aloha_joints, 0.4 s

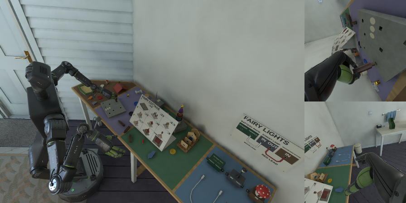R joints -33 71 71 144 48 -106 123, 347 -482 1198, 76 0 -64, 0 -100 -1, 96, tips 15 -12 123, 21 106 124, 4 106 125, -13 107 122, -28 104 102. L joints 75 59 -111 102 -51 -14 55, 565 215 903, 88 8 -47, -6 100 4, 4, tips 15 -33 124, 16 -60 125, 7 -45 63, -10 -42 56, -22 -42 51. Torso joints 464. Base. Camera 188 -1025 2102, 39 60 -70, 87 -49 7
[1.304, 1.038, -1.938, 1.774, -0.884, -0.239, 0.967, 0.04, 0.015, -0.033, 0.124, 0.016, -0.060, 0.125, 0.007, -0.045, 0.063, -0.010, -0.042, 0.056, -0.022, -0.042, 0.051, -0.581, 1.231, 1.246, 2.519, 0.841, -1.850, 2.150, 1.00, 0.015, -0.012, 0.123, 0.021, 0.106, 0.124, 0.004, 0.106, 0.125, -0.013, 0.107, 0.122, -0.028, 0.104, 0.102, 0.464, 0.000, 0.000, 0.000]

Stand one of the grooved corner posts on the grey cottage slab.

[1.325, 1.014, -1.975, 1.757, -0.831, -0.262, 0.945, 0.00, 0.018, -0.054, 0.117, 0.020, -0.040, 0.117, 0.007, -0.045, 0.063, -0.011, -0.042, 0.056, -0.021, -0.041, 0.052, -0.581, 1.231, 1.247, 2.520, 0.841, -1.851, 2.150, 1.00, 0.015, -0.012, 0.123, 0.021, 0.106, 0.124, 0.004, 0.106, 0.125, -0.013, 0.107, 0.122, -0.028, 0.104, 0.102, 0.464, 0.000, 0.000, 0.000]
